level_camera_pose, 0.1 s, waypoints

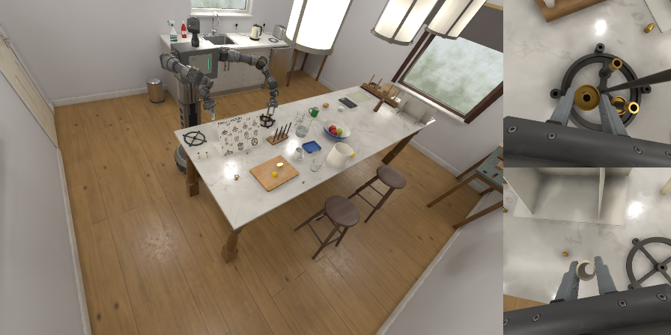R -156 1122 1567, 42 85 -31, -60 0 -80, 25. L 399 1216 1857, -1 86 -51, -100 -1 2, 39. Base. Camera 1303, 12 74 66, 99 -16 0
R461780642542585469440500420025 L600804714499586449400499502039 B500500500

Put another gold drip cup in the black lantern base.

R461781642542585469440500420000 L600804714500585447400501502000
